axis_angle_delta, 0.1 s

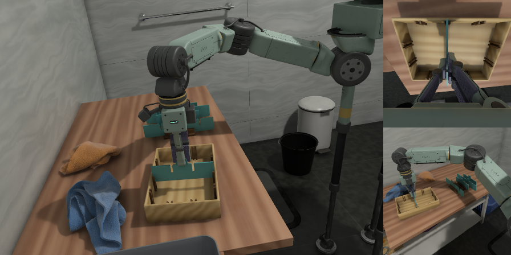R 802 183 99, 0 0 -100, -22 -98 0, 3. Camera 872 850 517, -14 -88 -45, -97 20 -10

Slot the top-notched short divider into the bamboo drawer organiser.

position: -0.1 0.1 -0.7; rotation: -0.39 0.34 0.86 0.1; gripper: 0.0
